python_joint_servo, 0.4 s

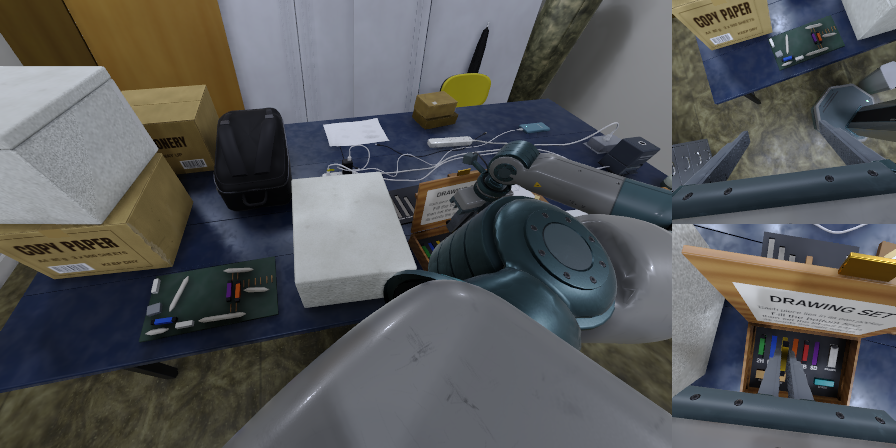R joints 104 134 -114 132 -111 78 -150, 176 -613 877, 13 -7 -99, -48 -88 0, 11. L joints 108 94 -84 136 108 -90 -1, 372 414 1114, 21 -22 -95, -71 -70 0, 128. Torso joints 730. Base. Head -45 52. Camera 104 -53 1449, 44 -44 -78, -70 -71 0
right.servo_j([1.807, 2.333, -1.997, 2.303, -1.932, 1.364, -2.611])
right.gripper.move(0.011)
left.servo_j([1.889, 1.649, -1.461, 2.375, 1.878, -1.574, -0.020])
left.gripper.move(0.128)
torso.move(0.730)
base.move(0.000, 0.000, 0.000)
head.move(-0.779, 0.901)

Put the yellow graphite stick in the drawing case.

right.servo_j([1.701, 2.272, -2.152, 2.243, -2.037, 1.127, -2.547])
right.gripper.move(0.009)
head.move(-0.776, 0.899)
